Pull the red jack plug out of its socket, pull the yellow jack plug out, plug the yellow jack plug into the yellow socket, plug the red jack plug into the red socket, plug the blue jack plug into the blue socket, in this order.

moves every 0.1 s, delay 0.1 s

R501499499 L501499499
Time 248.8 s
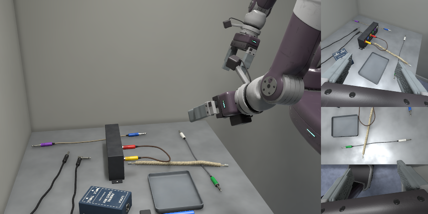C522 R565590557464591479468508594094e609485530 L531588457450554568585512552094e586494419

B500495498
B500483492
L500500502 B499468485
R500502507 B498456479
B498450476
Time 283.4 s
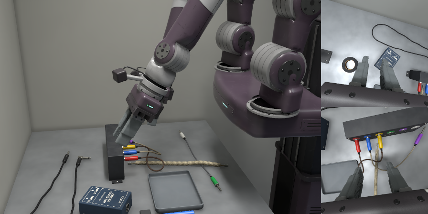C522 R493623529473596495482500598051e534504544 L478599442449585487475500597028e550496461

hold
hold
hold
hold
hold
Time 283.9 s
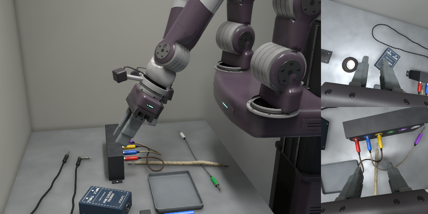C522 R493623529473596495482500598051e534504544 L478599442449585487475500597028e550496461

hold
R501499501
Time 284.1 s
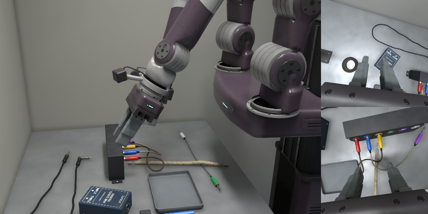C522 R493623529473596495482500598051e534504544 L478599442449585487475500597028e550496461

done
